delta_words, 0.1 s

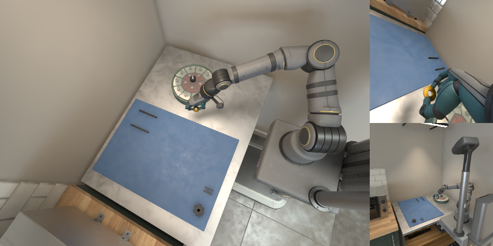R -28 757 359, 0 100 -7, -100 0 -5, 14, tips 14 20 91, 15 57 92, 6 37 55. Base. Camera 855, -10 93 36, 99 10 0

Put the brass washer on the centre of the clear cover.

R left 4 up 8 away 65 cw 13 close 14t500503499i501495498m500500500 B500500500
